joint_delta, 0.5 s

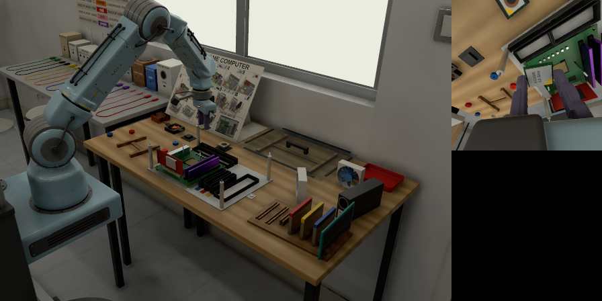R joints 17 42 24 97 -38 57 22, 591 -16 125, -4 -3 -100, -33 -94 4, 36. Torso joints 475. Base. Camera -375 -1028 742, 65 60 -46, 68 -73 0

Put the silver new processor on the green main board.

R499470438566595447802464 B500500500
